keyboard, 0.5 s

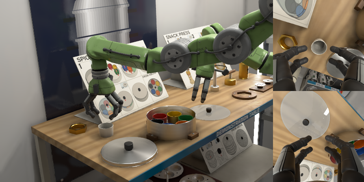R 224 476 1325, -22 97 3, -20 -2 -98, 36, tips 18 -26 147, 18 26 147, -18 26 147, -18 -26 147. L -146 485 1191, 1 100 0, 93 -1 -36, 57, tips 19 36 137, 18 -37 137, -18 -36 137, -18 37 137. Base. Camera 562, -2 31 95, 100 6 0

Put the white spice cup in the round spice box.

R> d30 f22 w31 l4 L> x1
